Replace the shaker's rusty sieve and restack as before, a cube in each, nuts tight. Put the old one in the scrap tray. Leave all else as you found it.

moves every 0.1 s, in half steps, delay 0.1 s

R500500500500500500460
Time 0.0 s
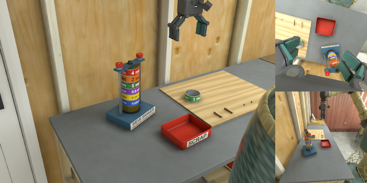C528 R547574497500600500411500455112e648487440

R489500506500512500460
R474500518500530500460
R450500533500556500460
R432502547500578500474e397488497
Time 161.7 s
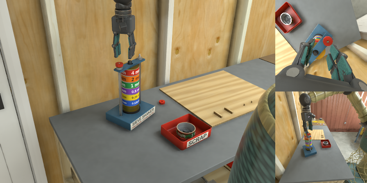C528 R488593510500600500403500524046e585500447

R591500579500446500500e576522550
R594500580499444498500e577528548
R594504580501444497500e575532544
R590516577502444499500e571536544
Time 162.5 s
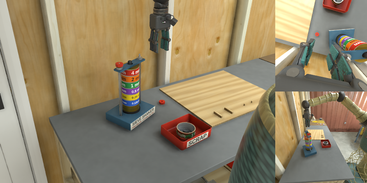C528 R526601542500600499417499444046e615514467

R515620512502444499500e515564537
R504622503502444499500e504564534
R499624498500444500500e502568533
R499624498500444500500e499570532
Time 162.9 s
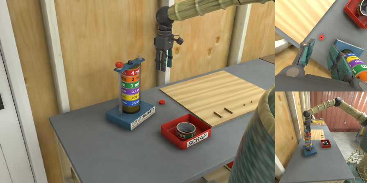C528 R531627547500600500447500415046e619529476

R499622498500444500500e497570529
R499612498501448502500e497566524
R499598498501456502500e497560520
R501572497501470502500e497546515
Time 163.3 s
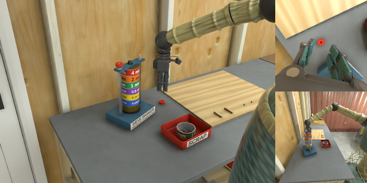C528 R531653547500600500487500401046e618544482

R500546500500486500500e497530508
R499522498500496500500
R499506498
hold
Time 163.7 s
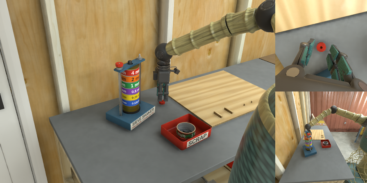C528 R531665546500600499501499400046e617552484

hold
R500514500502504499500
R499528498502510499500
R499532498500510500500
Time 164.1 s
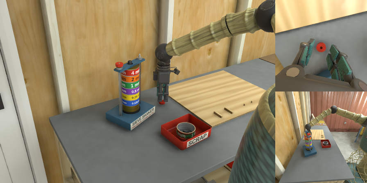C528 R531667546500600500499500400046e616553485

R500524500
R499514498500502500500
R499506498
hold
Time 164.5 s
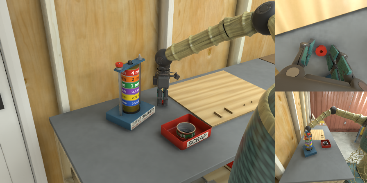C528 R531672546500600500495500400046e615554485

hold
R499498498500500500477
hold
hold
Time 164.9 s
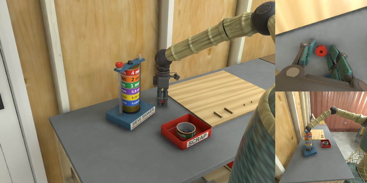C528 R531672546500600500495500400044e615555485

hold
R500496500
R500480500500498500500
R500458500500490500490
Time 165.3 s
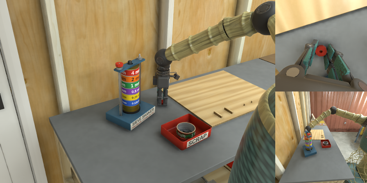C528 R531671546500600500495500400029e615554485

R499430498500470500500e524472494
R499406498500450500500e532466492
R500390500500438500500e533462490
R500382500500432500500e530460489
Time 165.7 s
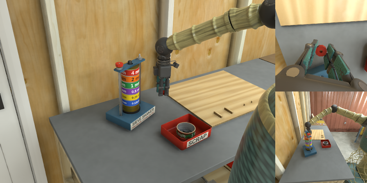C528 R531655546500600500523501403029e620548484

R500380500499428498500e528462488
R500380500497428499500e523466488
R498380501497428499500e519470488
R497382499500430500500e514470488
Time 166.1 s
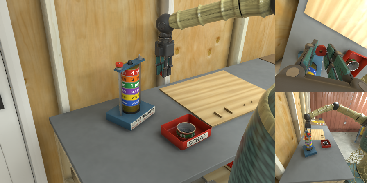C528 R531628546499600500570500428029e626540481

R496378497500428500500e511468487
R490382489499428498500e502470487
R467398472499430498500e486472487
R444420450500428500500e474476489
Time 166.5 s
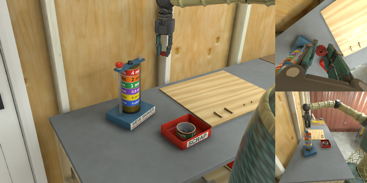C528 R529602545500600500597500475029e629533478

R428452436500430500500e467486493
R422478428500434500500e460494496
R431496437500444500500e463500499
R445502452498458501500e470502500
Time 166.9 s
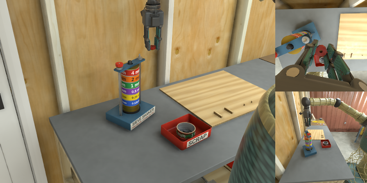C528 R514593531500600500597500526029e622529476

R465504468498476501500e480504501
R478506480
R490504489
R495502496500500500500
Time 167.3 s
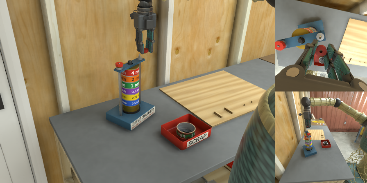C528 R507594525500600500592500540029e617530476

R500500500
hold
R498500501
R491500509
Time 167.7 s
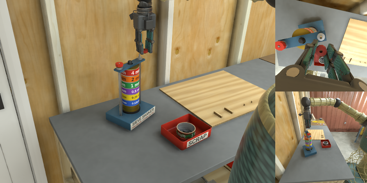C528 R507594525500600500592500540029e617530476

R484502517
R480504522
R480506522
R486506516
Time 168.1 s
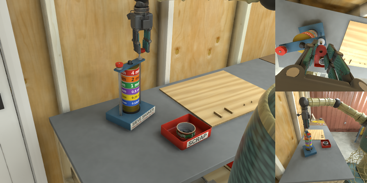C528 R504595528500600499592500540029e613531476

R491506509
R496504502
hold
R500500500
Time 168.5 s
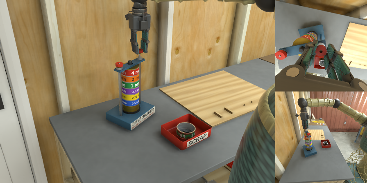C528 R502596530500600500592500540029e609532477

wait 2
R499504498
R499508498
R499510498
R500510500
